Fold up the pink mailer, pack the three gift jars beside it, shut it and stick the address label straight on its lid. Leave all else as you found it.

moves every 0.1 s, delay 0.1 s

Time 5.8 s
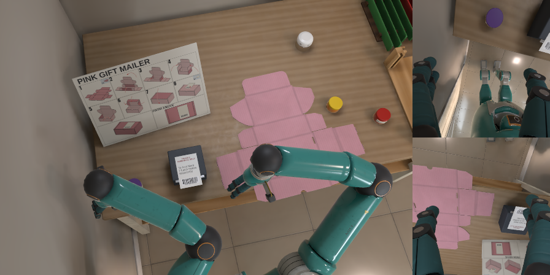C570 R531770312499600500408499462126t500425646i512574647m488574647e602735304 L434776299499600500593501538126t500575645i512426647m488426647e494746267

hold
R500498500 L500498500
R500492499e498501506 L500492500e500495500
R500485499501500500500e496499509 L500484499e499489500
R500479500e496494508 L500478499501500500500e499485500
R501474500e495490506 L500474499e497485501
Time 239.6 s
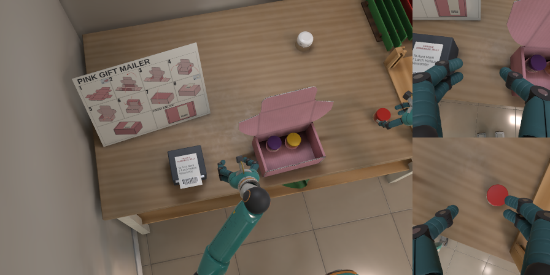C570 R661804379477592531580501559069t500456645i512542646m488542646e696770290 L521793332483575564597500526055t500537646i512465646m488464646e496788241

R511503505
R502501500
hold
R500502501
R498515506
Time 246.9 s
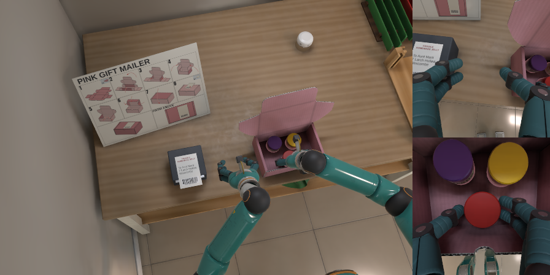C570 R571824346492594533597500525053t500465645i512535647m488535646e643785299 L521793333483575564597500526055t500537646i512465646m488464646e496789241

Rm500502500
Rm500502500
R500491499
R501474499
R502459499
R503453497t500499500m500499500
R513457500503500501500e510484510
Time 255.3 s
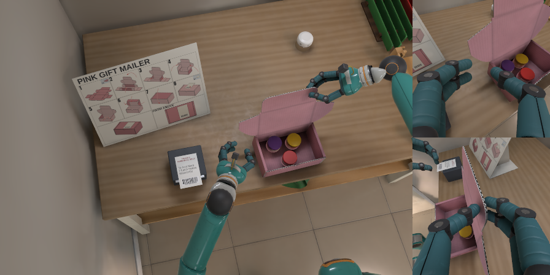C570 R582770385418557498503508600003t500490646i512511647m488510647e657752319 L524784341531553579593500463027t500523645i512478646m488478646e482789234

Ri500497500m500499499
Rt500510495i500493497m500491496
Rt500520490i500488494m500485493
Rt500526485i500482491m500480490
Rt500524486i500483491
Ri500482491m500480490
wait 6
R502499495509500503500
R504499488519500505500
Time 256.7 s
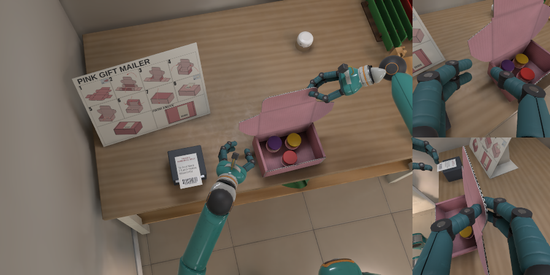C570 R582770385418557498503508600000t500493645i512508647m488507647e657752319 L524784341531553579593500463027t500523645i512478646m488478646e482789234

R506500483523500506500
R505501483524500506500e541526482
R504503483524500507500i500480490e536524480
R504504484524500507500
R504506484524500506500
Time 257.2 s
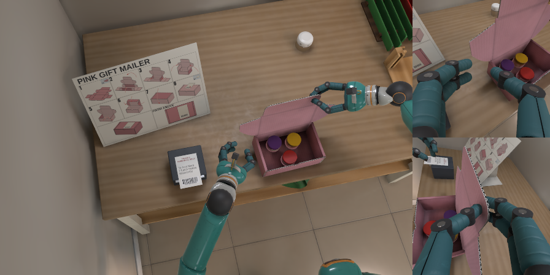C570 R583769378412544519504468595000t500494645i512510647m488507647e677766310 L524784341531553579593500463027t500523645i512478646m488478646e482790234

R504507484525499506500t500522488i500478488m500482491
R504509485525499506500
R503511486524500506500t500521488i500476487
R503512487524500506500
R503514487525500506500i500474486
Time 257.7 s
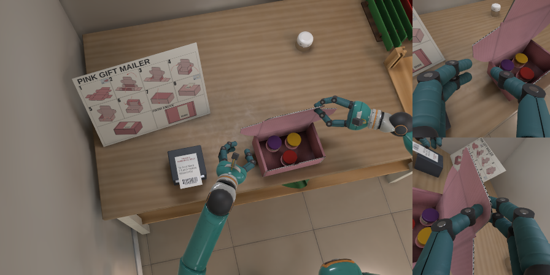C570 R585770370409522534510430571000t500495644i512512648m488506647e687780298 L524784341531553579593500463027t500523645i512478646m488478646e482789233

R502515489525500506500
R502515490525499506500
R502514491525500506500 L500499501
R502515492524500507500
R502515492524500507500
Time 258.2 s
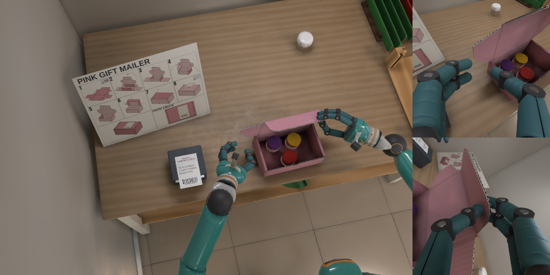C570 R587775363408494538519407532000t500495644i512511647m488507647e682800283 L524784341531553579593500463027t500523645i512478646m488478646e482789234

R502515493525500506500
R501515495525500506500
R501515496525500507500
R501514497525500507500
R501514498525500507500
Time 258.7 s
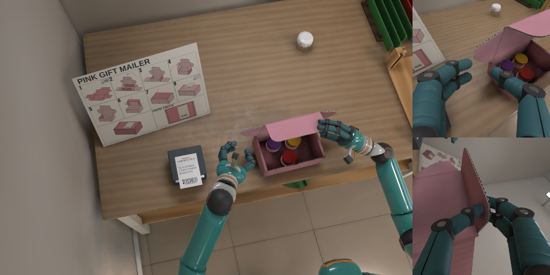C570 R588781359410468529530405489000t500494645i512511647m488507647e662813272 L524784341531553579593500463027t500523645i512478646m488478646e482789234

R500514501525500507500
R500512503524500506500t500520489
R499511505524500506500
R499511507524500506500
R499507505516500505500
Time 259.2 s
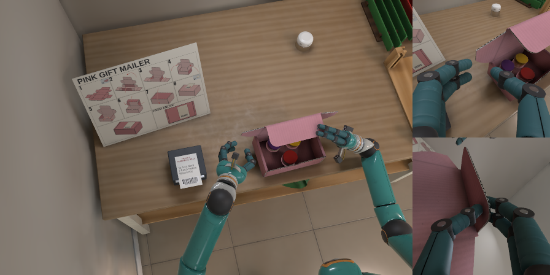C570 R588787359414449510539424449000t500494645i512511647m488507647e649810280 L524784341531553579593500464027t500523645i512478646m488478646e482789234

R500502502507500502500
hold
hold
hold
R501501500494499498500t500513494i500483492m500488495
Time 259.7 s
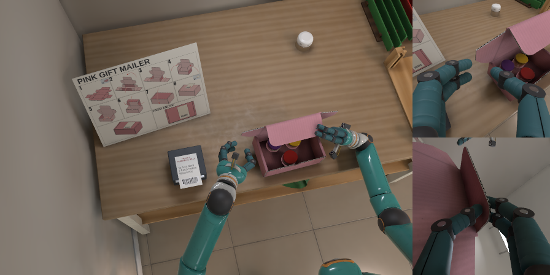C570 R588789360417445502542434438000t500494645i512511647m488507647e646806287 L524784341531553579593500463027t500523645i512478646m488478646e482789234

R502502501488499497500t500503499i500496499m500497499
R502500500486500496500t500499500i500501500m500501500
R501497500485500496500t500498500i500503500m500502500e513512484
R501495500485500496500t500497499i500504499m500502499
R500495500485500496500t500494500i500505499m500504499
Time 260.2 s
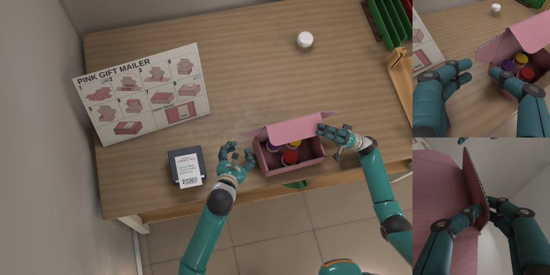C570 R588788361414451512539421453002t500493645i512513648m488510648e650810280 L524784341531553579593500463027t500523645i512478646m488478646e482789234

R500494500485500496500t500486500i500512499m500512498
R501494501485500496500t500487501i500512499m500513498 L500500502500501500500
R509493505482500495500i500510498m500512498 L499499508502507503500
R517491509478500494500m500505499 L499498515504514506500
R521489510476500494500t500498500m500499501 L498498519505517507500
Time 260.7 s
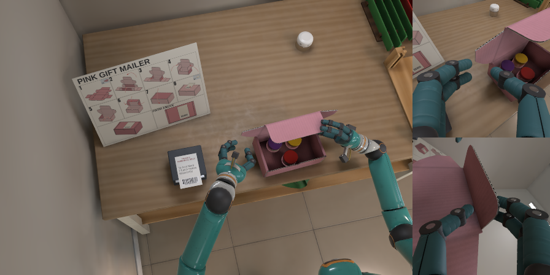C570 R590785362410463525532408479030t500479646i512528647m488524646e658813275 L524783343534552578591502459027t500523645i512478646m488478646e482788235

R520489510476500494500i500499500 L498498519506517507500
R519490511476500494500i500496501m500497501e543480511 L498498519506517507500
R517492510476500494500i500493501 L498497519505518508500
R513495509476501494500 L499497519505518508500
R509498509476503494500 L499497518505516507500
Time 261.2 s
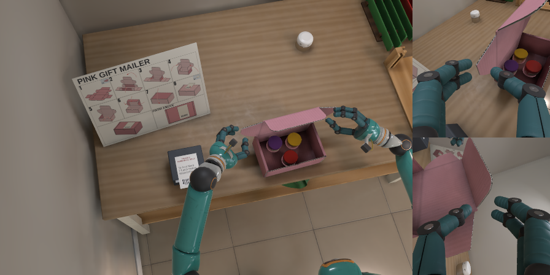C570 R600780368408487536522405522030t500477646i512526646m488523647e680804279 L524782353551550569572519433027t500523645i512478646m488478646e482780243

R507501509476503494500 L499500510503510504500
R506502509476503495500 L500500503
R506502509476504495500 L499500500501500501500
R506502509476504494500e518462517
R506502509476503494500e513462518
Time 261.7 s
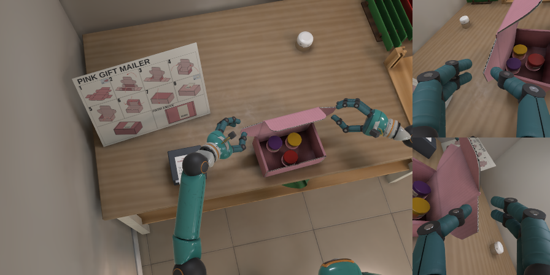C570 R605780373410514541516422560028t500477646i512522647m488522647e695788286 L524782357559550563559527424027t500523645i512478646m488478646e484776249

R507502510476503494500
R507503510476504494500
R506501510477504494500
R506501510476503494500
R506501509478503495500
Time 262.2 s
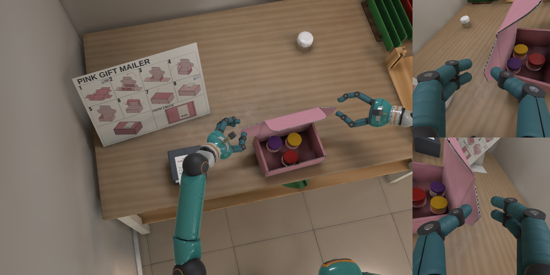C570 R608782378415540535514454588028t500477646i512522647m488522647e698770296 L524782357558550564559527424027t500523645i512478646m488478646e484776249

R504501506486502497500
hold
hold
hold
hold
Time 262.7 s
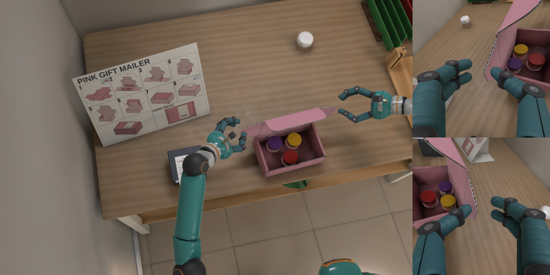C570 R610783380418550527515474595028t500477646i512522647m488522647e694765300 L524782357558550564559527424027t500523645i512478646m488478646e484776249

hold
R499501500
hold
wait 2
R494506499500504500500 L504506505500503500500
R489512498500506500500 L508513510500506500500
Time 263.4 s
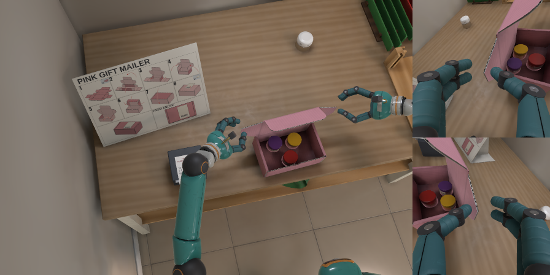C570 R609783380418550528516473595028t500477646i512522647m488522647e694765300 L524782358559550563559527424027t500523645i512478646m488478646e484776249

R487515498500504500500 L511516509
R488514498 L511516505
R488515497 L512517502
R489514497 L511516502
R494509498 L508510502
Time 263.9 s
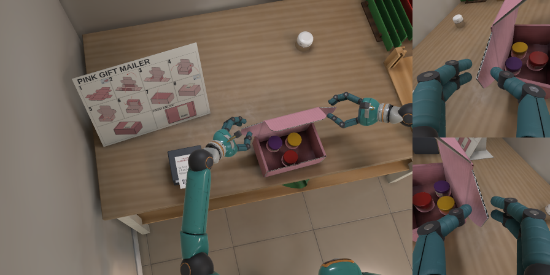C570 R603791379420550532521473594028t500477646i512522647m488522647e693769300 L530790361562550560555527421027t500523645i512478646m488478646e489778252

hold
R500500500 L500500500
hold
Rt500504500i500496500m500496500 Lt500496500i500504500m500503500
Rt500505500i500495500m500495500 Lm500504500
Rt500505500i500495500m500495500 Lt500496500i500504500
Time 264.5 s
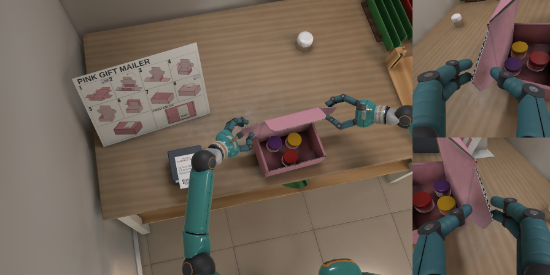C570 R602792379420550532521473594025t500478646i512521647m488521647e692770300 L532792361562550560555527421025t500521645i512480646m488479646e491779253

Rt500505500i500495500m500495500 Lt500496500i500504500m500504500
Rt500505500i500495500m500495500 Lt500496500i500504500m500504500
Rt500505500i500495500m500495500 Lt500496500i500504500m500504500
Rt500505500i500495500m500495500 Lt500496500i500504500m500504500
Rt500505500i500495500m500495500 Lt500496500i500504500m500504500
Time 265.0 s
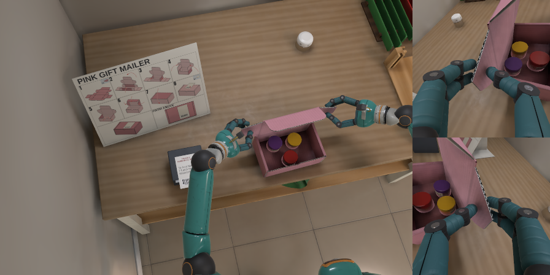C570 R602792379420550532521473594010t500486646i512513647m488514647e692770300 L532792361562550560555527421013t500515645i512486646m488485646e491779253

Rt500505500i500495500m500494500 Lt500496500i500504500m500504500
Rt500505500i500495500m500494500 Lt500496500i500505500m500504500
Rt500501500i500497500m500494500 Lt500496500i500505500m500504500
Rt500503498i500497498m500498498 Lt500495500i500505500m500504500
Rt500507496i500494497m500495497 Lt500501500i500500499m500504500
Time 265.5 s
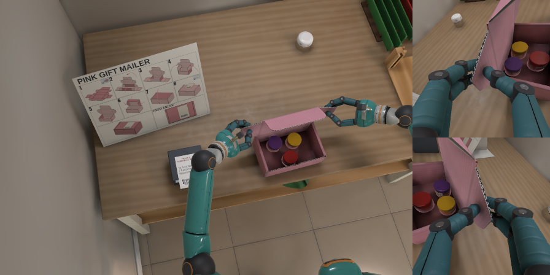C570 R602792379420550532521473594002t500490646i512509647m488508648e692770300 L532792361562550560555527421003t500511646i512490647m488490646e491779253

Rt500512494i500492496m500493496 Lt500499499i500502499m500501500
Lt500495498i500505498m500503499
Lt500490495i500508497m500505497
Lt500488495i500509497m500507497
Rt500510496
hold
Li500509496m500507497
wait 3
R501502495497510501500 L502501495498490498500
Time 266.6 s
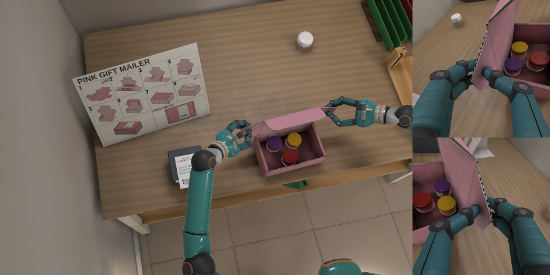C570 R602792379420550532521474594000t500491645i512509646m488508646e692770300 L532792361562550560555527421000t500509645i512492647m488492646e491779253

R500503489493519502500 L506503489496480496500
R499504484492521504500 L509503485496477495500
R497504483491521506500 L510504486496477493500
R494504484492520507500m500490496 L512504489496478491500
R491503485493520508500 L515503490497478489500t500492496i500507497m500510496
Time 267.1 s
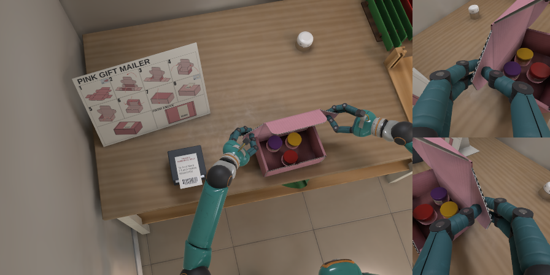C570 R602793374429550549549485586000t500493645i512508646m488510647e699767296 L534792356544551574579518441000t500508645i512493646m488490646e488786244

R489502486494521510500 L517503491499478488500
R487502487495521511500 L519503493500478488500
R487502489498522509500 L519504495501478490500
R487503490500523507500 L519504497503477492500e545526498
R487504491501523506500 L519505498504476494500e549523499
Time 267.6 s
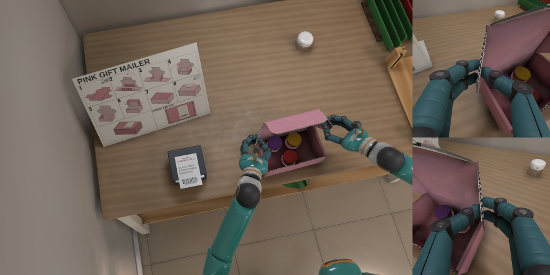C570 R597793367444545569578503562000t500493645i512508646m488509646e692786290 L541793352519545587598499479000t500507644i512492646m488491646e502801240

R487505490503522506500 L519507498505477495500e551520497
R493511486507514505500e476532477 L515512493508483498500e540520486
R499517482511506505500e497526466 L512518486511490501500e526521472
R504522481512500503500 L509524482512497503500
R505524484511497502500 L506526483511502504500
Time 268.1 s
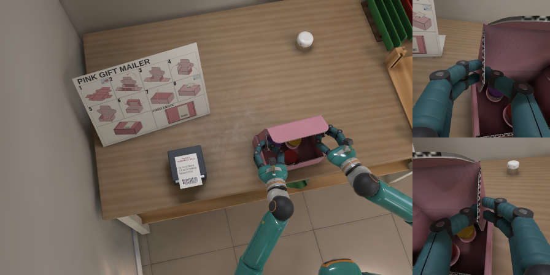C570 R594797360463532587593507537000t500493645i512508646m488509647e678805279 L548796348491532594599493512000t500508644i512493645m488492646e523812233

R504527487509496502500 L505529485509505504500
R503527490507496502500 L504530488506505503500
R501518494 L503520493503503502500
R500508498
Re502498502 L501504500
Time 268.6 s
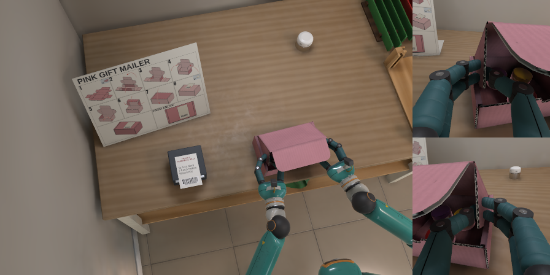C570 R596808354458517589590504542000t500492645i512508645m488509647e682812262 L549807341494516598600496507000t500508645i512493646m488492646e524819217

hold
hold
Rt500508496i500495499m500490495 Lt500494497i500505498m500506497
Lt500498499i500502500m500502499
Lt500501500i500499500m500499500
